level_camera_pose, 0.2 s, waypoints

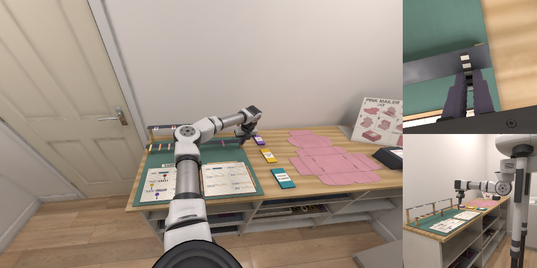R 241 545 601, -1 98 20, 100 0 9, 10. Base. Camera 1480, 0 63 78, 100 0 0
R560636400499598520600500509010 B500500500

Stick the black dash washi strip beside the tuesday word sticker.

R559633398500598520600500502007
